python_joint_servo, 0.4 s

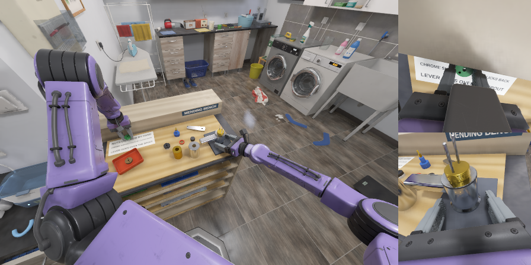R joints 77 21 76 79 -30 -9 112, 581 118 41, 33 86 -39, 93 -35 0, 78. L joints 138 27 -43 92 32 -50 1, 376 607 46, 0 0 -100, 76 -65 0, 34. Torso joints 756. Base. Head 26 48. Camera 116 35 610, 60 29 -74, 44 -90 0
right.servo_j([1.349, 0.364, 1.322, 1.387, -0.516, -0.152, 1.962])
right.gripper.move(0.078)
left.servo_j([2.401, 0.464, -0.749, 1.600, 0.552, -0.867, 0.015])
left.gripper.move(0.034)
torso.move(0.756)
base.move(0.000, 0.000, 0.000)
head.move(0.452, 0.838)

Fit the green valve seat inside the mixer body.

right.servo_j([1.354, 0.338, 1.288, 1.353, -0.513, -0.162, 1.974])
left.servo_j([2.491, 0.168, -0.724, 1.741, 0.672, -0.988, 0.320])
left.gripper.move(0.028)
torso.move(0.755)
